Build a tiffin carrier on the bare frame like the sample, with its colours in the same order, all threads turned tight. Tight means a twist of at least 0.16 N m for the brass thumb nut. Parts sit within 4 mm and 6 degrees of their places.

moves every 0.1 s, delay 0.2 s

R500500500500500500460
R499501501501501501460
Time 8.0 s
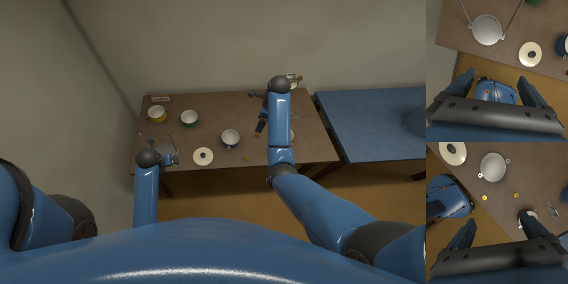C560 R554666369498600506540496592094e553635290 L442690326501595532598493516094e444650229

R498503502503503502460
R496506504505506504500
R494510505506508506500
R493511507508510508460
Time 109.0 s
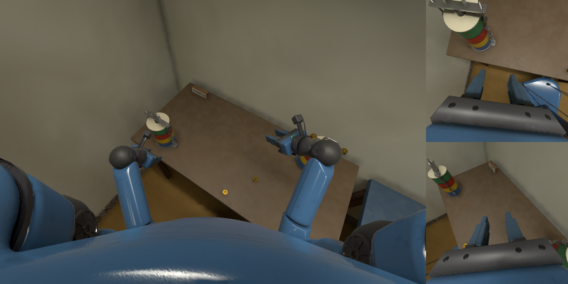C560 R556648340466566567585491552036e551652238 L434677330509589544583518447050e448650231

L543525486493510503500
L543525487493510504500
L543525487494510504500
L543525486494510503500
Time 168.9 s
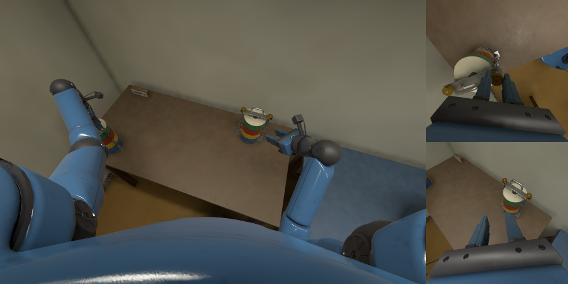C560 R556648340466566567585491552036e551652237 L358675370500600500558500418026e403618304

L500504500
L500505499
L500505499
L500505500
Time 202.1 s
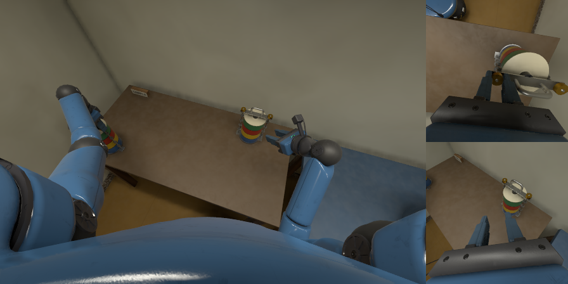C560 R556648340466566567585491552036e551652238 L358681370500600500407500537024e403617305

L500500500500512500500
L500500500500525500500
L500500500500527500500
L500500500500525500500
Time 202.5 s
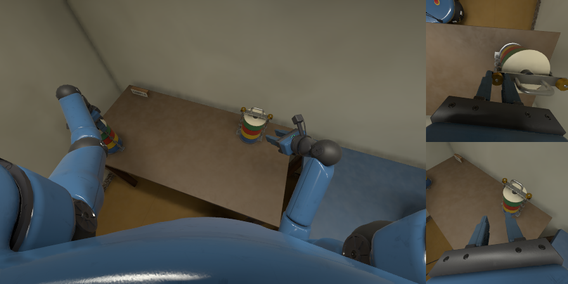C560 R556648340466566567585491552036e551652238 L358681370500600500413500549024e403617305

L500500500500522500500
L500500500500519500500
L500500500500516500500
L500500500500514500500
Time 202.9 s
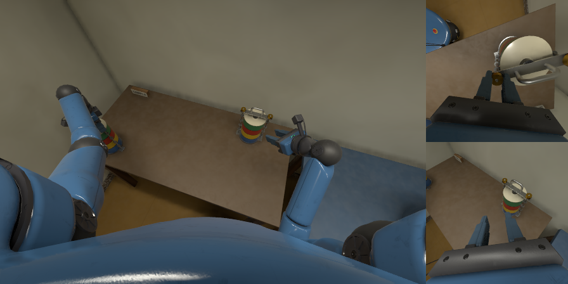C560 R556648340466566567585491552036e551652238 L358681370500600500436500577024e403617305

L500500500500513500500
L500500500500512500500
L500500500500511500500
L500500500500510500500
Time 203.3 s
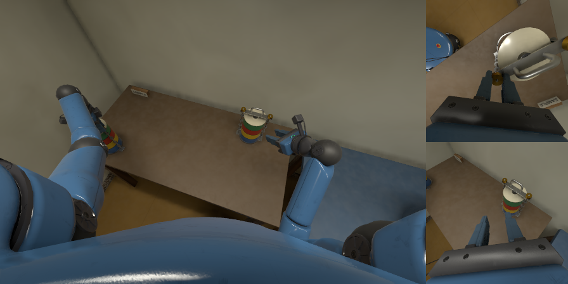C560 R556648340466566567585491552036e551652238 L358681370500600500454500589024e403617305

L500500500500509500500
L500500500500508500500
hold
hold
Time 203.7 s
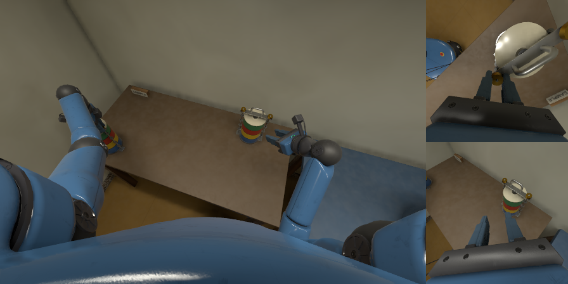C560 R556648340466566567585491552036e551652238 L358681370500600500466500594024e403617305

L500500500500503500500
L500500500500506500500
L500500500500506500500
L500500500500506500500
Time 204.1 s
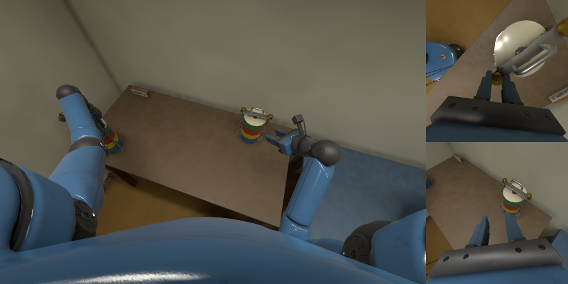C560 R556648340466566567585491552036e551652238 L358681370500600500470500595024e403617305

hold
hold
L501500500500503500500
L501500500500505500500
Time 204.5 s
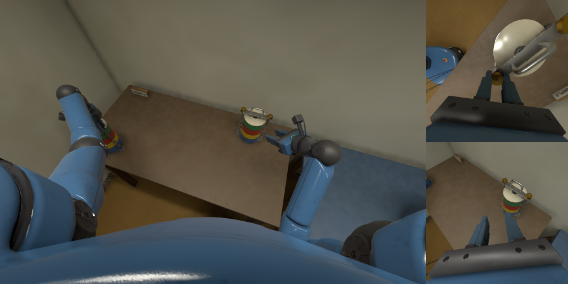C560 R556648340466566567585491552036e551652238 L358681370500600500476500597024e403617305

L501500500500506500500
L501500500500506500500
hold
L501500500500502500500
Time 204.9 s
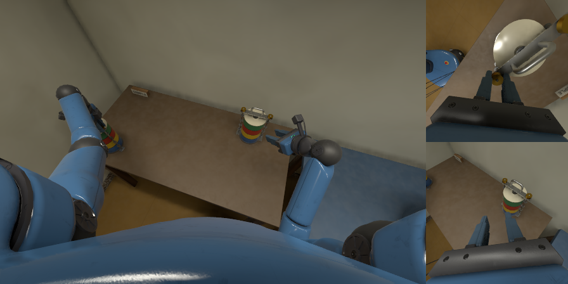C560 R556648340466566567585491552036e551652238 L358681370500600500481500598024e403617305

hold
hold
hold
L501500500500501500510
L501500500500501500509
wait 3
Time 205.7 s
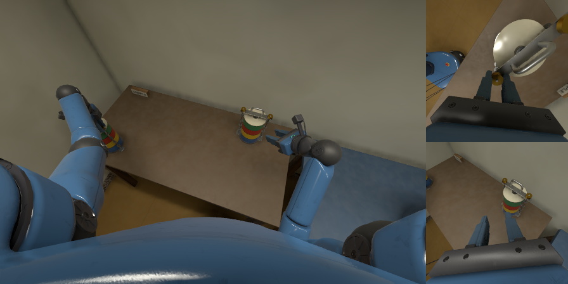C560 R556648340466566567585491552036e551652238 L358681370500600500484500599024e403618305

hold
L500495499
L500486499
L500477498501500500500
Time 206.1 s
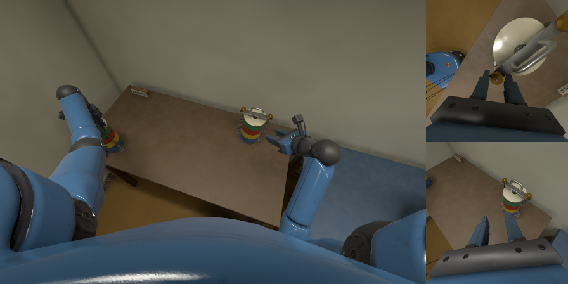C560 R556648340466566567585491552036e551652237 L358681370500600500484500599033e403618304

L502472496502500500500
L506474491504500502500
L511481484507500505500
L515486478509500507500
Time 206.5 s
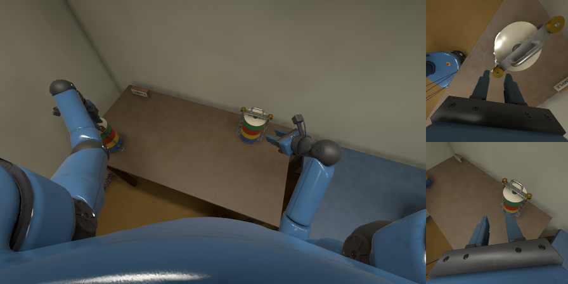C560 R556648340466566567585491552036e551652237 L358672369499600502484498599033e404620303

L519487473511500508500
L521488469512500508500
L521489469512500508500
L520489471512500508500
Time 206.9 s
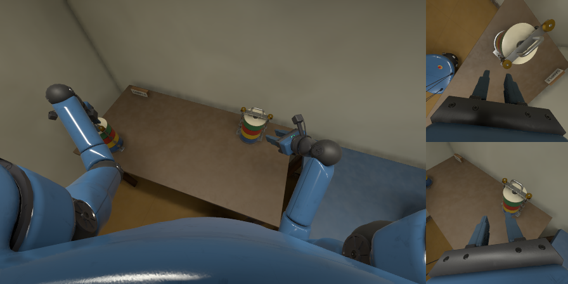C560 R556648340466566567585491552036e551652237 L364665360489598515485483597033e413635290

L516491477510500507500
L511494484507500505500
L506498492
L501500498501500500500
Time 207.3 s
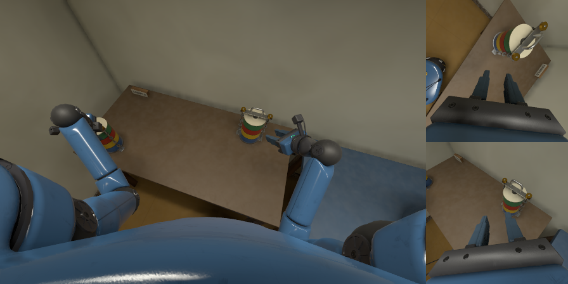C560 R556648340466566567585491552036e551652238 L373660348478592532488464593033e425646273

hold
hold
hold
hold
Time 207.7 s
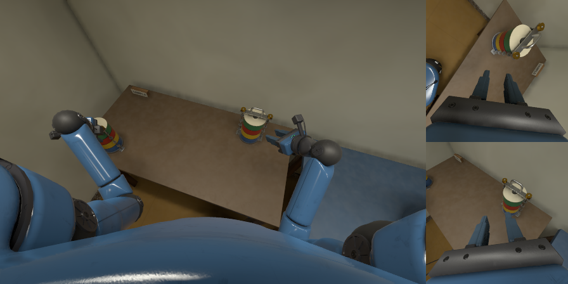C560 R556648340466566567585491552036e551652237 L374659346476590535489461592033e427647269

hold
hold
hold
hold
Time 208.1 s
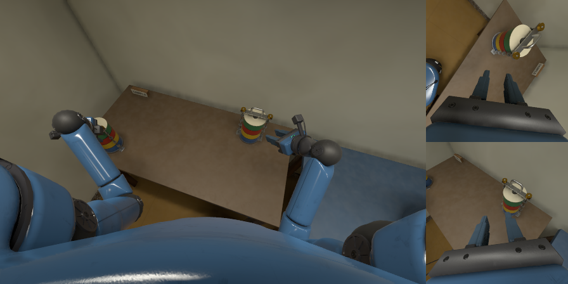C560 R556648340466566567585491552036e551652238 L374659346476591535489461592033e427647269

hold
hold
hold
hold
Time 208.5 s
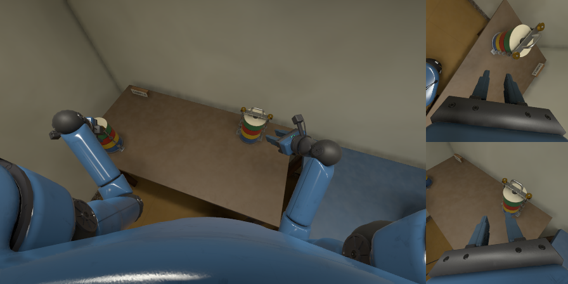C560 R556648340466566567585491552036e551652237 L374659346477591535489461592033e427647269

hold
hold
hold
hold
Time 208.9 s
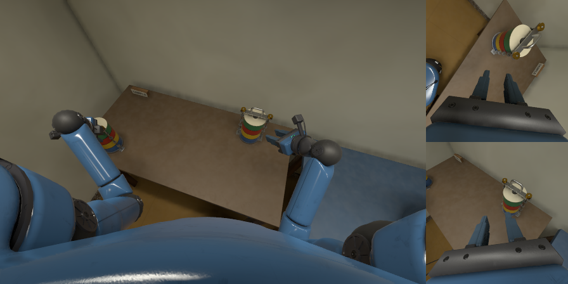C560 R556648340466566567585491552036e551652238 L374659346476591535489461592033e427647269

done
